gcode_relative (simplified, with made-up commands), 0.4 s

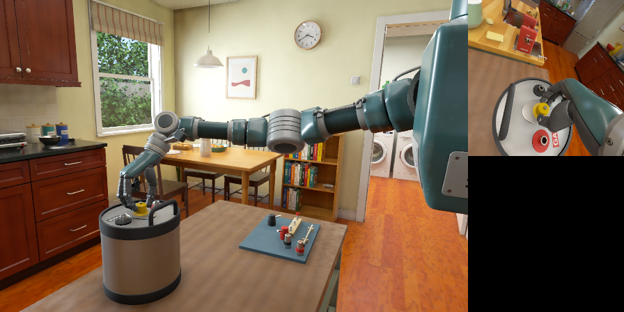R 697 -12 1037, -13 6 -99, 41 91 0, 23, tips 15 26 124, 24 64 125, 6 64 125, -10 40 66, -22 39 60. Base. Camera 147 521 1310, 46 -87 -19, -88 -47 2

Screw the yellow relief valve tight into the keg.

G91 G1 X-1.0 Y-1.3 Z0.0 A-0.1 B-0.3 C-17.3 S6.1
M100 (thumb) 0.0 7.7 -2.0
M100 (index) -0.1 -3.9 -0.9
M100 (middle) 0.1 -4.2 -1.1
M100 (ring) 0.1 0.0 -4.4
M100 (little) 1.4 1.0 -4.3
